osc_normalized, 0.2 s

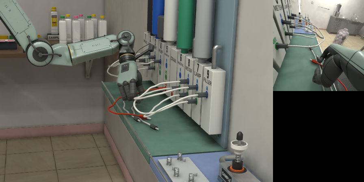R 646 -154 53, 33 -18 -93, -56 -83 -3, 13, tips 22 34 129, 23 79 131, 8 53 89, -13 49 80. Camera 158 -1747 552, 27 93 -26, 96 -28 2

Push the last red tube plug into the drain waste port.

[-0.058, -0.168, -0.060, 0.033, 0.083, -0.135, 0.78, 0.000, 0.000, 0.000, 0.000, 0.000, 0.000, 0.000, 0.000, 0.000, 0.000, 0.000, 0.000]
